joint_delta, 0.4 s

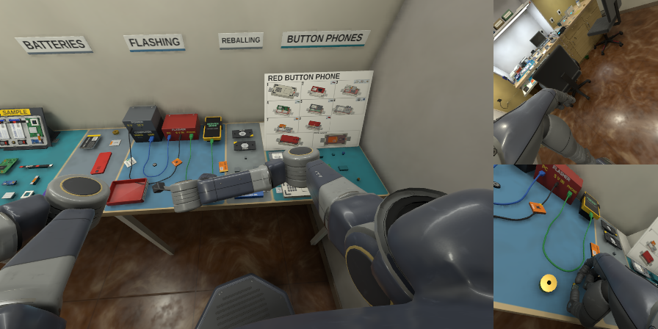R joints 6 60 -93 89 25 -101 110, 462 2 -5, 1 0 -100, 88 -48 1, 2, tips 18 34 106, 18 59 107, 6 43 72, -10 40 63, -21 39 57. L joints 9 74 48 129 -106 -96 3, 114 465 251, 2 1 -100, 77 -64 1, 96, tips 15 12 123, 21 -106 124, 4 -106 125, -13 -107 122, -28 -104 102. Torso joints 557. Base. Head -19 52. Camera 105 -24 591, 59 -20 -78, -32 -95 0

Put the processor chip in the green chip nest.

R498517506513521486499498t501502499i501496499m500500495r500500497l500501496 L500501499500499500499500 B500500500 E501500
